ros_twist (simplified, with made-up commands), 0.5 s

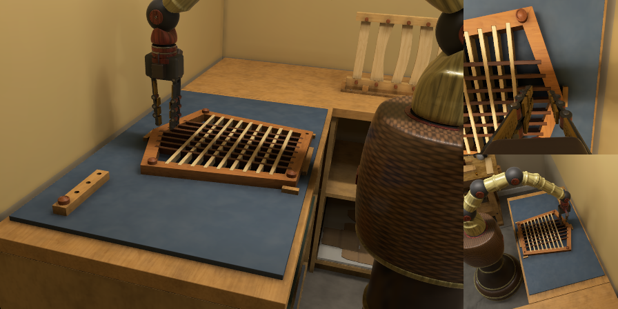R 729 20 91, 0 -1 -100, 100 7 -1, 33. Base. Camera 181 1062 537, 29 -86 -42, -94 -34 4

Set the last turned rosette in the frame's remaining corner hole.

twist: {linear: {x: 0.024, y: 0.274, z: 0.000}, angular: {x: 0.00, y: 0.00, z: 0.00}}
gripper: {position: 0.033}
cmd_vel: {linear: {x: 0.000, y: 0.000}, angular: {z: 0.000}}
